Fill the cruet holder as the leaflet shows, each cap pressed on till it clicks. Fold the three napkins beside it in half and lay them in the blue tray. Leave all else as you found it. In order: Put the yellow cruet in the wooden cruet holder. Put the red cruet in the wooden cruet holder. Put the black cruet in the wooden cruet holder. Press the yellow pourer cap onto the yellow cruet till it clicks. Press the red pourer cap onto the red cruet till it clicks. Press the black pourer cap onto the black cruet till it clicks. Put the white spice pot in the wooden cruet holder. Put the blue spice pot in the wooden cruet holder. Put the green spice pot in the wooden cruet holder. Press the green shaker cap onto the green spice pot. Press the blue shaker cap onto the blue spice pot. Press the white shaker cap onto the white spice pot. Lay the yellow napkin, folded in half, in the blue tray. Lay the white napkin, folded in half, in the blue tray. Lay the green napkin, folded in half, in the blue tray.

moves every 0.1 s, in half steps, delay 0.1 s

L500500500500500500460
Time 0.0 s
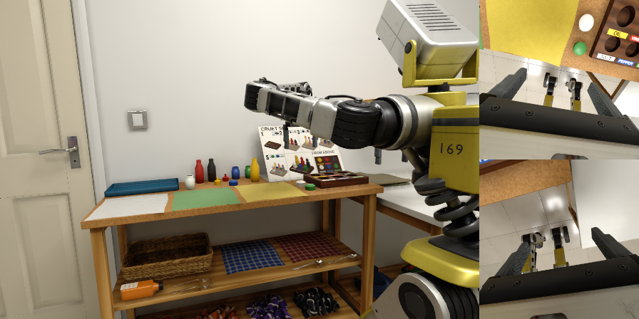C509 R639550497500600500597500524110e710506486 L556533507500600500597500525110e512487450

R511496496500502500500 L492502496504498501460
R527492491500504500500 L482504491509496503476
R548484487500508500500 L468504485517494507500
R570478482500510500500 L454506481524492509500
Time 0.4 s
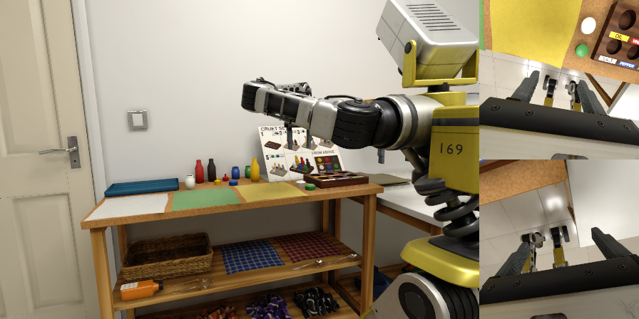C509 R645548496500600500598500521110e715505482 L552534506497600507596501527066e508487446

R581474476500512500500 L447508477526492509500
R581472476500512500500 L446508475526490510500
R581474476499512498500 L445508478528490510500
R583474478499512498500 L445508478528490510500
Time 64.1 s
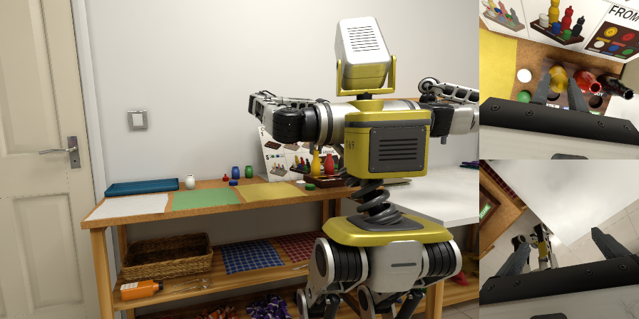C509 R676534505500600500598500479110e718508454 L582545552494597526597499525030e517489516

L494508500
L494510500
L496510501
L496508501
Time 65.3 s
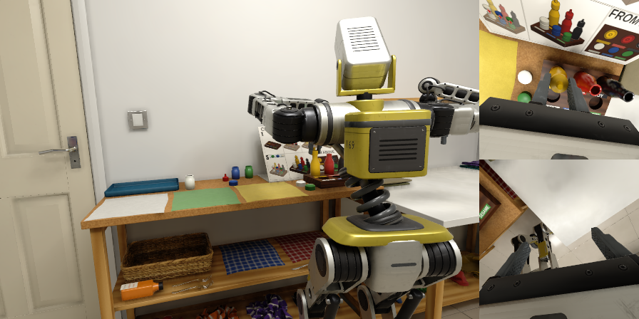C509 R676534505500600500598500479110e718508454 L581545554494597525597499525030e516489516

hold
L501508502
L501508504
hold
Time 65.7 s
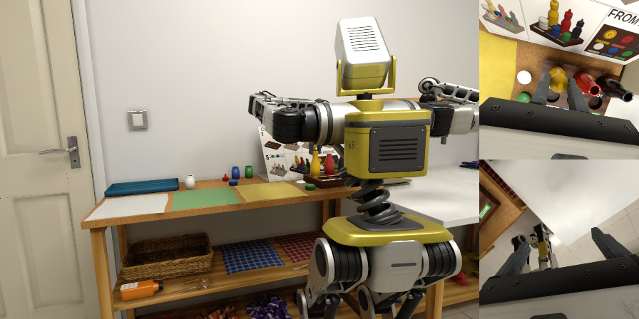C509 R676534505500600500598500479110e718508454 L582545554494597525597499525030e517489516

L498508501
L502510499
L502508499
L502508499
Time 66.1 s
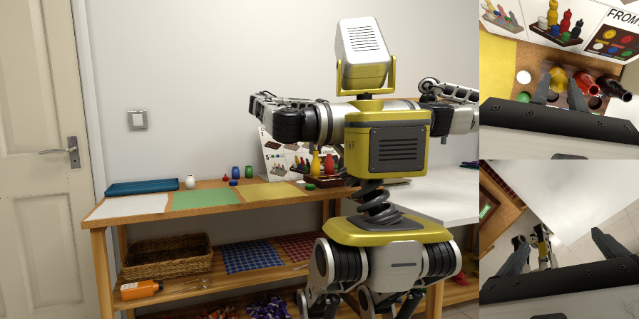C509 R676534505500600500598500479110e718508454 L582546554494597525597500525030e517489516

L503508501
L504508499
L503508497
hold
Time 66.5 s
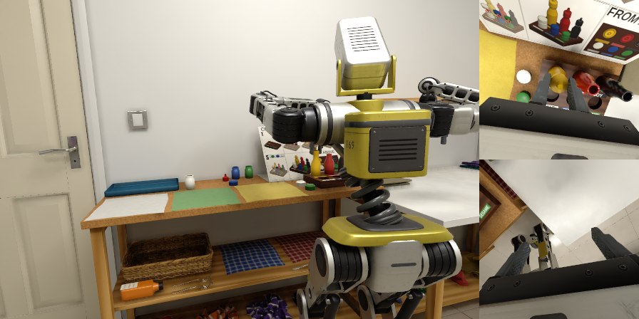C509 R676534505500600500598500479110e718508454 L583546553494597525597500525030e518489516

L499508498
L499508498
L499508496
L497508497
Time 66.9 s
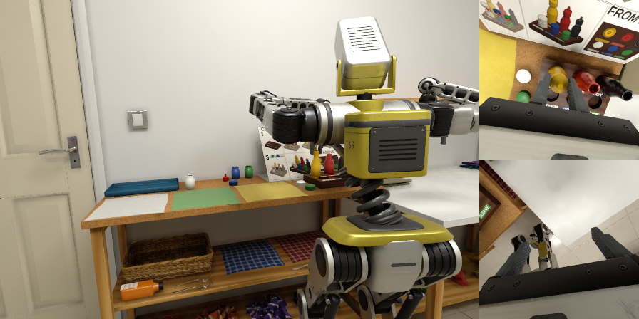C509 R676534505500600500598500479110e718508454 L583546553494597525597500525030e518489516

L495508497
hold
L496508499
L496508501
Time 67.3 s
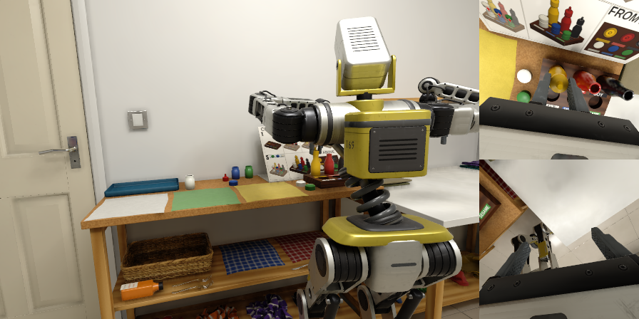C509 R676534505500600500598500479110e718508454 L582545553494597526597499525030e517489516

hold
L500508500498502501500
L500508500498504501500
hold
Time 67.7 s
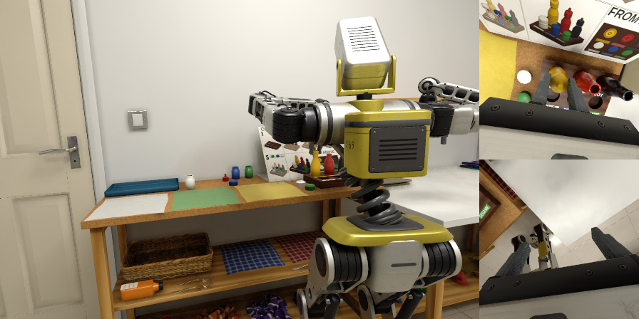C509 R676534505500600500598500479110e718508454 L582546553495597526597499524030e517489516

L499508498499498503500
L499508498499494503500
hold
L499510498498502501500
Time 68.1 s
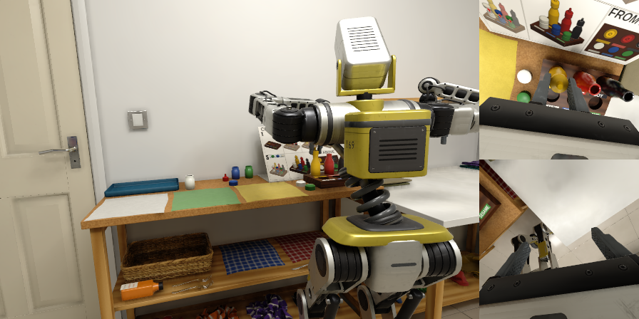C509 R676534505500600500598500479110e718508454 L582546553493596525597500526030e517489516

L499508498498506501500
L501508497498506501500
L500508500498500501500
L499508498498494501500
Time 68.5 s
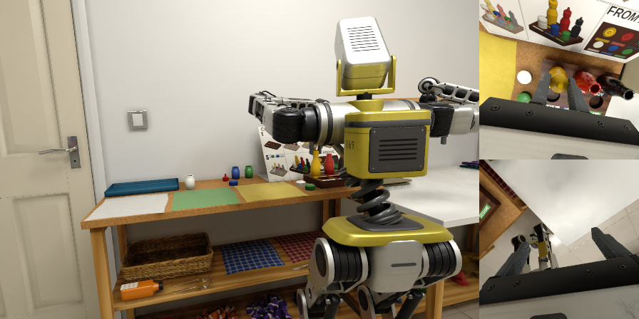C509 R676534505500600500598500479110e718508454 L582546553494597526597500523030e517489516

L499510496498494501500
L499508498498500501500
L499508498498506501500
L499508498498506501500
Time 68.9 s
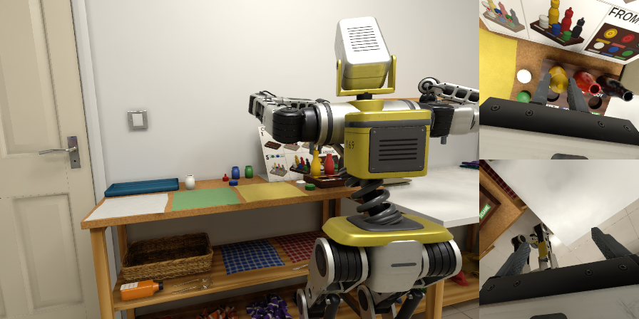C509 R676534505500600500598500479110e718508454 L582546553494597525597499525030e517489516

L497508499499502503500
L497508499499494503500
L497510499498492501500
L497508499498498501500
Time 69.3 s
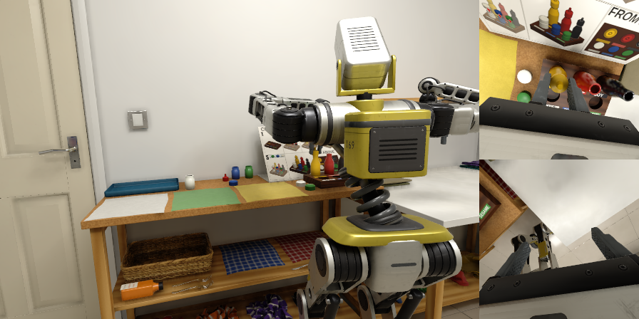C509 R676534505500600500598500479110e718508454 L582546553494596525597499526030e517489516

L498508501498506501500
L498508501498508501500
hold
L500508500499496503500
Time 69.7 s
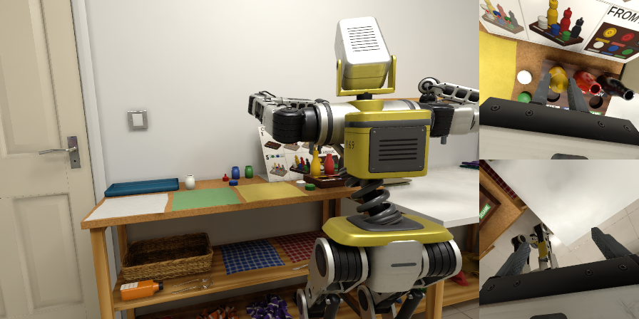C509 R676534505500600500598500479110e718508454 L582546553495597525597499523030e517490516

L500508500499492503500
hold
L500510500500502500500
L502508499500508500500
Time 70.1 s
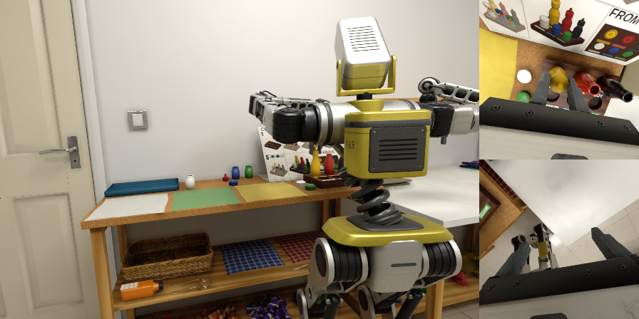C509 R676534505500600500598500479110e718508454 L582546553494596526597499525030e517489516

hold
L502508499498498501500
L499508496498492501500
hold
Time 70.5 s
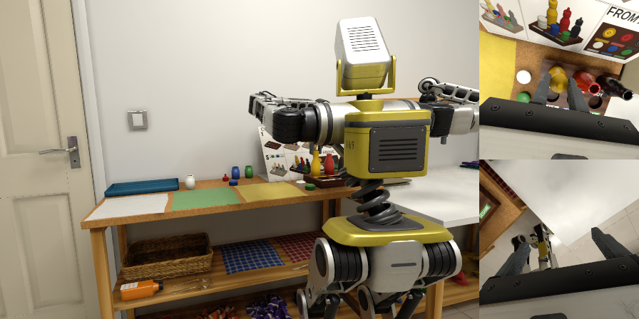C509 R676534505500600500598500479110e718508454 L582546553494597525597499526030e517489516

L499508496499502503500
L497508499499506503500
L496508499498506501500
L496508499498500501500
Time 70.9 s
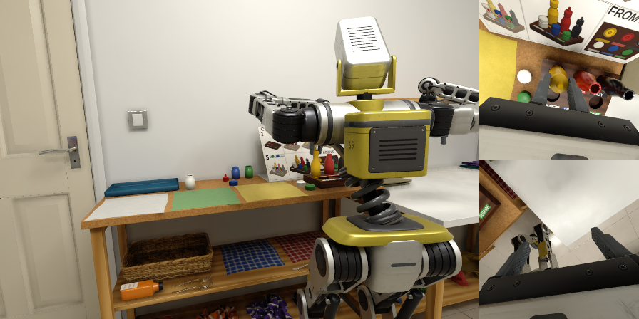C509 R676534505500600500598500479110e718508454 L582546553494596526597500523030e517489516

L495508497498494501500
L497510499
L496508501
L497508503499504503500
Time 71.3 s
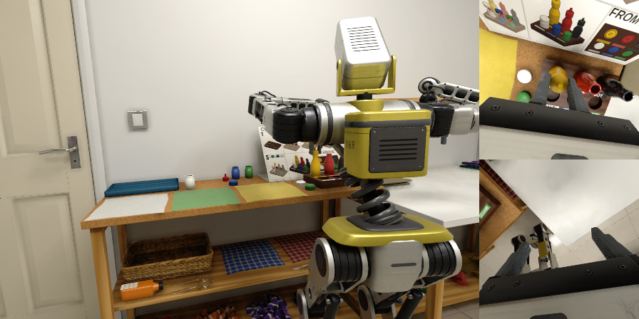C509 R676534505500600500598500479110e718508454 L582546553494596526597499526030e517489516

L497508503499506503500
hold
L498508501498496501500
L499510503498492501500
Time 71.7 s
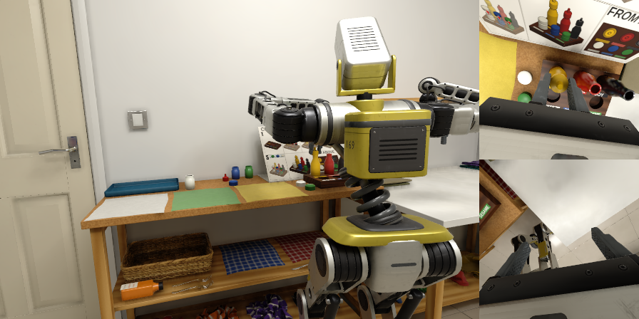C509 R676534505500600500598500479110e718508454 L582546553494597526597499524030e517490516

L499508503
L501508502499504503500
L503508501499508503500
L502508499
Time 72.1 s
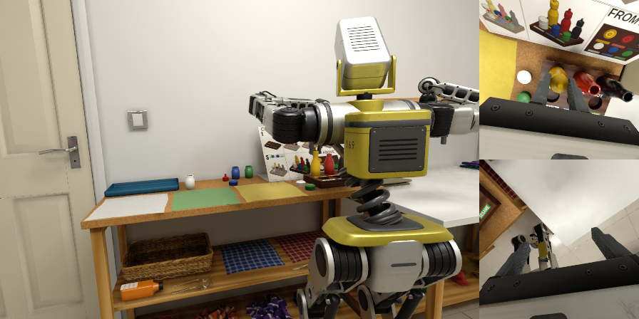C509 R676534505500600500598500479110e718508454 L582546554494597525597500523030e517490516

L501508497500496500500
L501508496500492500500
hold
L499508498498502501500
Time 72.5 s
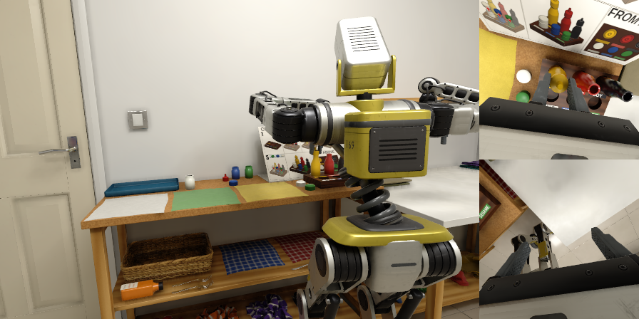C509 R676534505500600500598500479110e718508454 L582546553494596526596499526030e518489516

L501508497498508501500
L501508496
L498508494498500501500
L495508497498494501500
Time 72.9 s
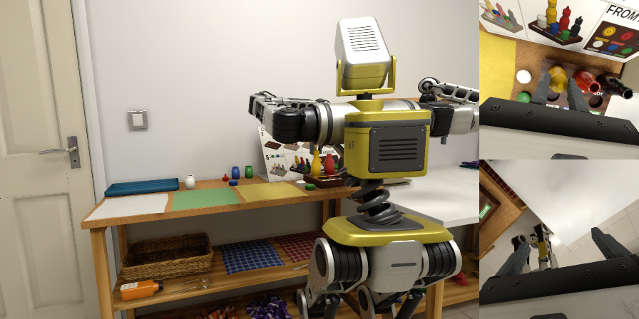C509 R676534505500600500598500479110e718508454 L583545553495596526597499523030e517490516

L496508499499494503500
L496508499499500503500
L497508499498506501500
L496508499498506501500
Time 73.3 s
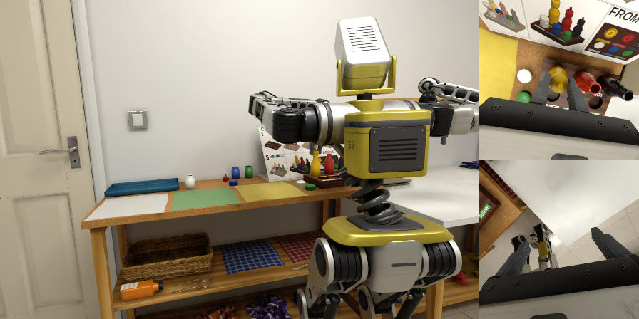C509 R676534505500600500598500479110e718508454 L582545553494596526597499524030e517490516

L496508499498500501500
L496508499498494501500
L497508499499494503500
L496508501499498503500
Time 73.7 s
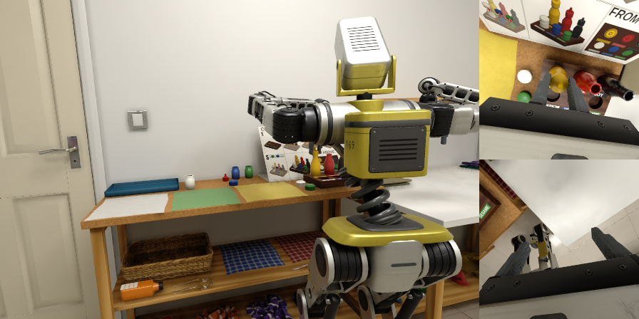C509 R676534505500600500598500479110e718508454 L582545553494596526597499526030e517490516

L496508501499504503500
L496508501498506501500
L497508503
L497508503498496501500
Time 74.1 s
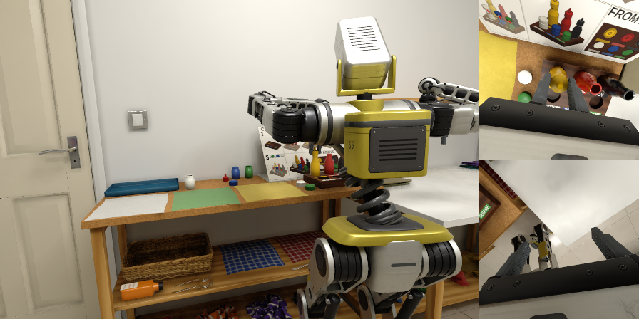C509 R676534505500600500598500479110e718508454 L582545553495596526597499523030e516490516

L496508501499492503500
L498508501499496503500
L501508502499504503500
L499508504499506503500
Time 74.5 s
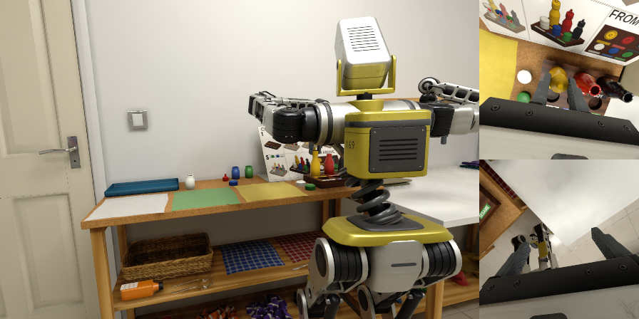C509 R676534505500600500598500479110e718508454 L582546554494597525597499525030e517490516

L499508503498504501500
hold
hold
L498506501501498502500
L496502501
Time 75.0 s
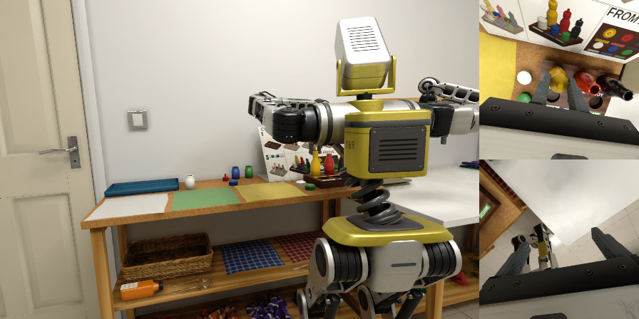C509 R676534505500600500598500479110e718508454 L582546554495597525597499523030e517490516

L498498501
L498492501498498501500
L502486499
L501484497500498500500
